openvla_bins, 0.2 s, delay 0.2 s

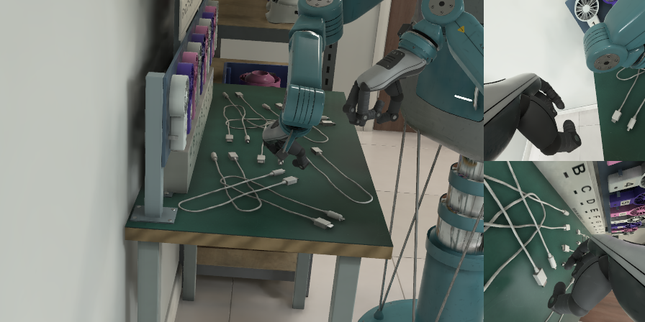R 103 4 1450, 36 66 66, -64 -33 69, 15, tips 17 26 106, 17 68 107, 6 44 74. L 219 -57 1186, -6 92 39, 88 -13 45, 13, tips 18 -27 106, 17 -67 107, 6 -43 75. Base. Camera 605, 6 -92 -39

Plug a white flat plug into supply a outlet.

128 128 128 128 128 128 39 128 128 128 128 128 128 128 128 128 128 128 128 128 128 128 36 128 128 128 128 128 128 128 128 128 128 128 128
